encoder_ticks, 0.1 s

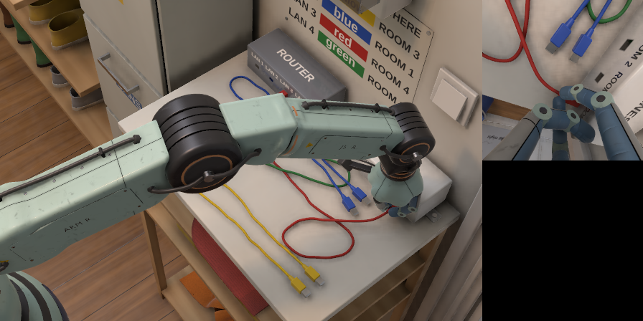R joints 5 59 51 4 57 -20, 687 -57 42, 12 3 -99, 97 23 12, 14, tips 0 29 102, 9 -1 143, -8 -1 145. Torso joints 291. Base. Camera 156 -559 1149, 24 53 -82, 91 -42 0
2110,2716,2623,2088,2701,1816,14,0,29,102,9,-1,143,-8,-1,145,291,0,0,2048

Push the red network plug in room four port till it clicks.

2106,2733,2594,2089,2709,1820,31,0,29,102,16,17,149,-11,15,150,291,0,0,2048
